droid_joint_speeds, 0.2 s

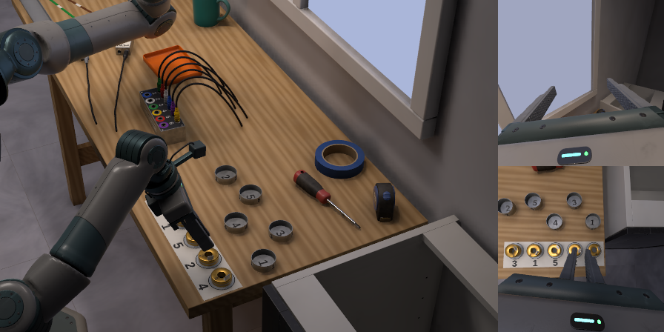R joints 76 5 -63 98 -117 98 35, 615 129 897, 27 29 -92, 72 -69 -1, 20. L joints 29 74 32 137 56 -86 -134, 497 532 1260, 98 19 -7, 20 -97 11, 128. Torso joints 570. Camera 1247 -840 2016, -37 68 -63, 88 48 0

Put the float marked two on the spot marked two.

[0.29, 0.17, -0.03, 0.24, 0.36, 0.03, 0.23, 0.53, 0.00, 0.00, 0.00, 0.00, 0.00, 0.00, 0.00, 0.00, -0.001]
